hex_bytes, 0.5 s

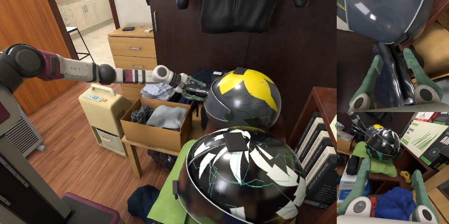R -127 365 -90, 68 3 73, 70 -31 -64, 100. L 115 484 762, 86 50 -2, -42 70 -57, 52. Camera 577, -5 62 79, 100 8 0

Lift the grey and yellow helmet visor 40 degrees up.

80080080080080080000084984C8A38008008007A3
